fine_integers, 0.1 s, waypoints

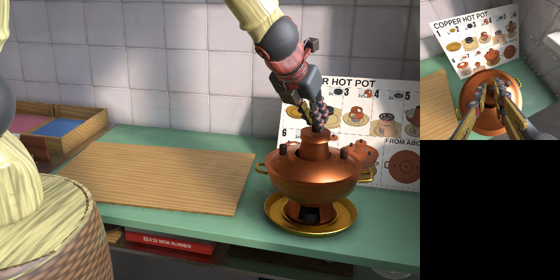R 512 -484 1036, 60 -24 -77, -37 -93 0, 17. Camera -525 -562 1419, 88 28 -39, 29 -96 -3
51200,-48433,103556,27840,-5414,10141,1661

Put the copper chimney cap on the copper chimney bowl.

51171,-48441,103463,27841,-5373,10115,3177
